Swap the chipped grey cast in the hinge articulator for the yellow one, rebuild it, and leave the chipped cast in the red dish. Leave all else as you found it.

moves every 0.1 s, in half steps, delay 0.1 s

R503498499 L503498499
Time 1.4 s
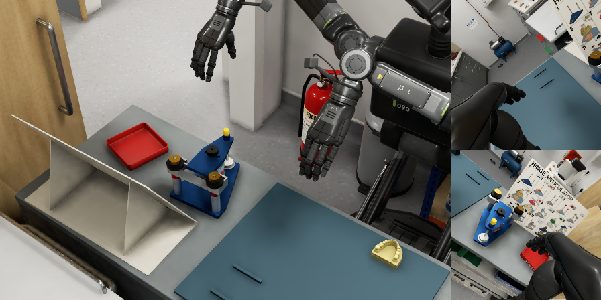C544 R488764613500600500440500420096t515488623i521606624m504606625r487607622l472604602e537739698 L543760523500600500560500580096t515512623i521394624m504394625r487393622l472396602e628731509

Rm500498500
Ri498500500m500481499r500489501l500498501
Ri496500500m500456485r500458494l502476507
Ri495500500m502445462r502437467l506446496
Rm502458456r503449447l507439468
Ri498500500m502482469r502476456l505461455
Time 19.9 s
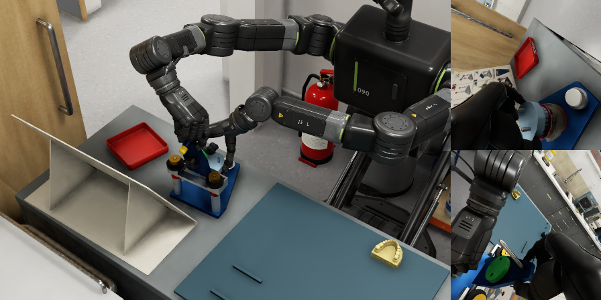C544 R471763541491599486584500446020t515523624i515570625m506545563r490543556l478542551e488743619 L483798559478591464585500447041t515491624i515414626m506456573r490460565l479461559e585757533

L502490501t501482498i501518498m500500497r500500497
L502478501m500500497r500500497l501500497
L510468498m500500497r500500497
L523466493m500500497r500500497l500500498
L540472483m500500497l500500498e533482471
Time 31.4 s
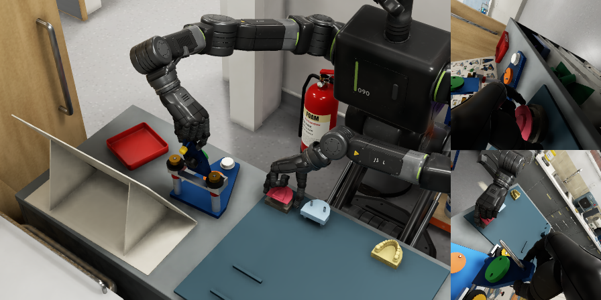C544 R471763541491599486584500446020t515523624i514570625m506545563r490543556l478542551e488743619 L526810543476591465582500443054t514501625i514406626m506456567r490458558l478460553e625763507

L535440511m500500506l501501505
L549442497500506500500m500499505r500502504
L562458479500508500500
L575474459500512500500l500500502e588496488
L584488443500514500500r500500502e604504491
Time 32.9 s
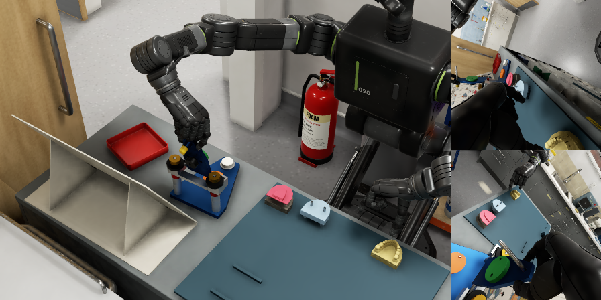C544 R472763541491599486584500446020t515522624i514569625m506545563r490543556l478542551e488743619 L583799506466591475560501420056t515501625i514405625m506456574r490460566l479461559e685767514

L549518454501510498500
L530528461501506498500
L511532474498504499500
R501500503 L497528486
L493518497
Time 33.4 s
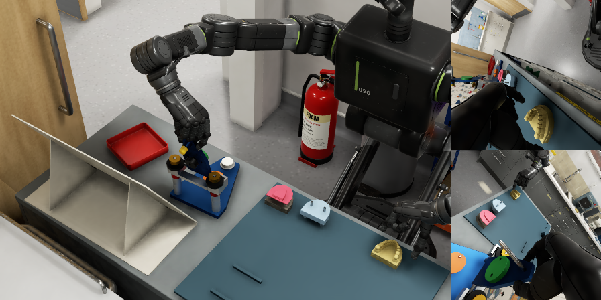C544 R472763540490599486584500446020t515522624i514569625m506545563r490543556l478542551e488743619 L590806498465591477556500417056t515501625i514405625m506456574r490460566l479461559e688770515

hold
hold
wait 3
L498496504
hold
hold
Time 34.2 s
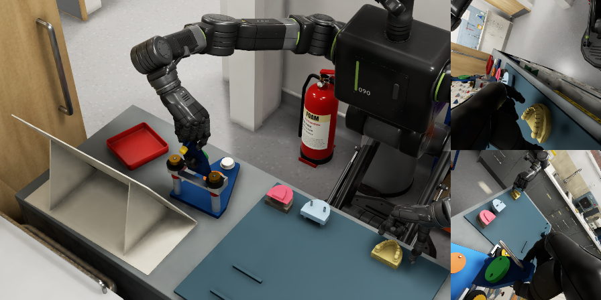C544 R472763541490599486584500446020t515522624i514569625m506545563r490543556l478542551e488743619 L589807498465591476556500417056t515501625i514405625m506456574r490460566l479461559e687770515

L499498502
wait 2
L500498504500494500500
L499496506500488500500
L498496510500482500500
L497496512500478500500
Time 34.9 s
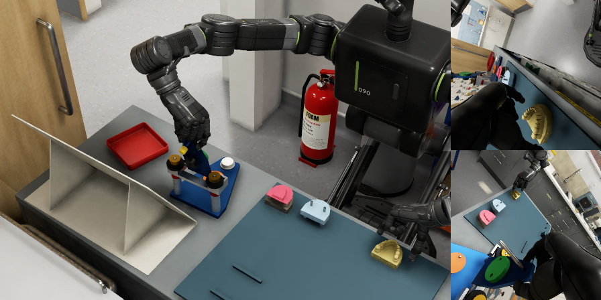C544 R472763541490599486584500446020t515522624i514569625m506545563r490543556l478542551e488743619 L589806498467591474561500421056t515501625i514405625m506456574r490460566l479461559e688770516

L494496513500474500500
L493498510499472502500
L493502510499472502500
L493508506500478500500
L490522498500486500500
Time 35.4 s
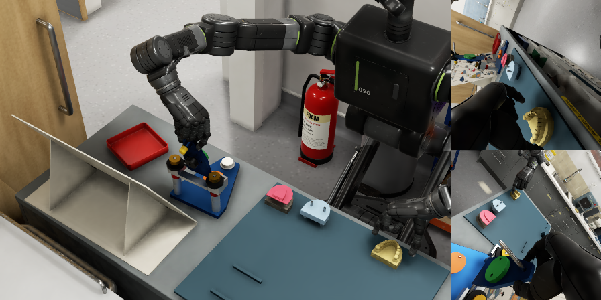C544 R472763541490599486584500446020t515522624i514569625m506545563r490543556l478542551e488743619 L587807500473591467578500437056t515501625i514405625m506456574r490460566l479461559e691769517

L489536491
L490536489500498500500e492502494
L492528492
L495512496
hold
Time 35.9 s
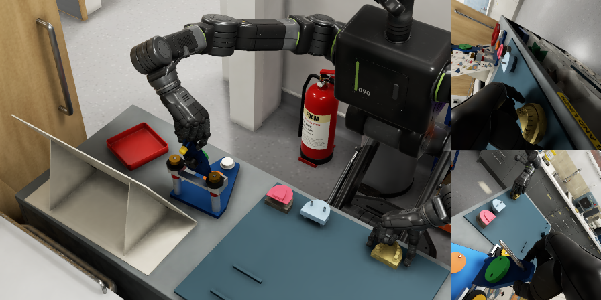C544 R471763540491599486584500446020t515522624i514569625m506545563r490543556l478542551e488743619 L585815498475591467579500439056t515501625i514405625m506456574r490460566l479461559e689770516

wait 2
Lt501496500i501504500
hold
Lt500496500i500504500
Lt500496500i500505500
Lt500496500
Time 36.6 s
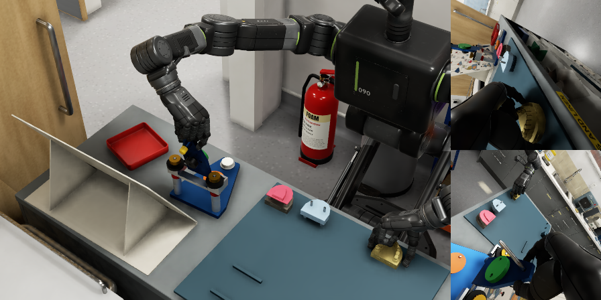C544 R472763541490599486584500446020t515522624i514569625m506545563r490543556l478542551e488743619 L585815497474591467579500439050t515498625i515409625m506456574r490460566l479461559e689770516

Lt500496500i500504500
Lt500496500i500505500
Lt500496500
Lt500496500i500505500
Li500503500
Lt501490500i501510500m500500498r500500498l500500498
Lt501484499i501516499m500500497r500500497l501500497
L499492502t501483499i501517498m500500497
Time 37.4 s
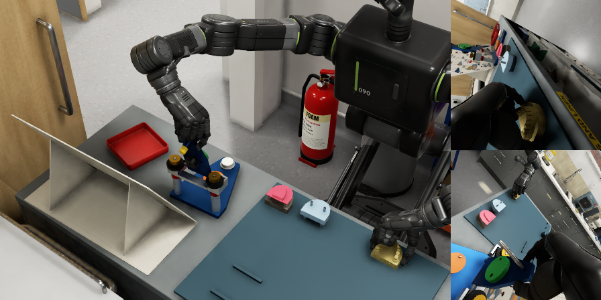C544 R472763541490599486584500446020t515522624i514569625m506545563r490543556l478542551e488743619 L585815497474591467579500439041t515492624i515416626m506456572r490460564l479461558e689770516

L499478502t501482499i501518498m500500497r500500497l501499497
L498460504i502518498m500500497r500500497
L495442507t501481498m500500497l500500498
L481436514m500500497r500500497l500500498
L463434525500498500500
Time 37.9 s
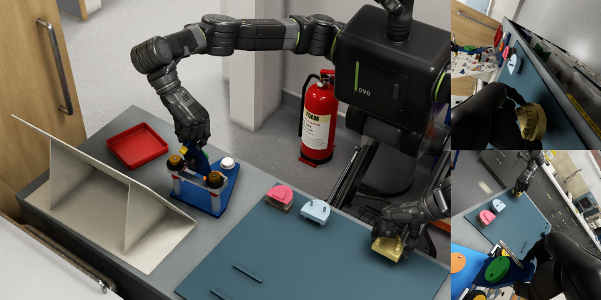C544 R472763541490599486584500446020t515522624i514569625m506545563r490543556l478542551e488743619 L584805498474591467579500439041t515492624i515417625m506456568r490460560l479460554e688768515

L439448539m500500497r500499497l500499498
L418466552500498500500e427478468
L406484559500498500500t501482499m500500497l500499498e414480467
L400494563m500499498r499499498e404482469
L398498564499498502500e397482475
